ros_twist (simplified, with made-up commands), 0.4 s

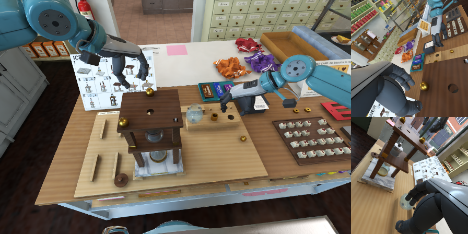R 473 -257 1011, 0 2 -100, 45 90 2, 48, tips 15 16 124, 24 80 125, 7 77 125. L 494 76 1159, 2 -2 -100, -67 74 -3, 36, tips 16 -21 124, 24 -72 125, 6 -72 125. Base. Camera 119 -8 1439, 63 -6 -78, -10 -100 0

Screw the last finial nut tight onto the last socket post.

right_twist: {linear: {x: 0.010, y: -0.177, z: -0.212}, angular: {x: 0.03, y: -0.01, z: -0.43}}
right_gripper: {position: 0.036}
right_thumb: {thumb_x: 0.001, thumb_y: 0.012, thumb_z: -0.001}
right_index: {index_x: 0.000, index_y: -0.007, index_z: -0.001}
right_middle: {middle_x: 0.000, middle_y: -0.008, middle_z: -0.001}
left_twist: {linear: {x: -0.039, y: 0.214, z: -0.042}, angular: {x: 0.04, y: 0.02, z: -0.71}}
left_gripper: {position: 0.036}
left_thumb: {thumb_x: 0.000, thumb_y: 0.000, thumb_z: 0.000}
left_index: {index_x: 0.000, index_y: 0.000, index_z: 0.000}
left_middle: {middle_x: 0.000, middle_y: 0.000, middle_z: 0.000}
cmd_vel: {linear: {x: 0.000, y: 0.000}, angular: {z: 0.000}}
